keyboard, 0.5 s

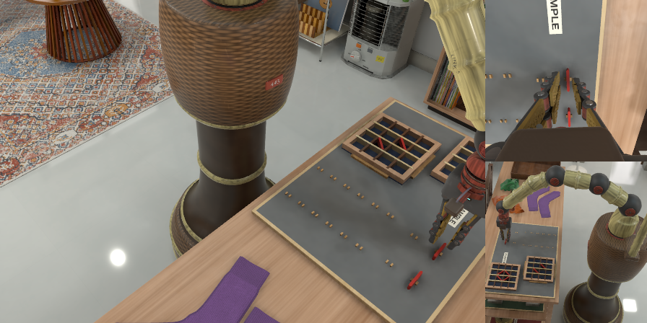R 427 775 538, -1 100 0, 70 1 -72, 22. Base. Camera 843, 0 71 70, 100 0 0

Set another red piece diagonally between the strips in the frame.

> f3 s3
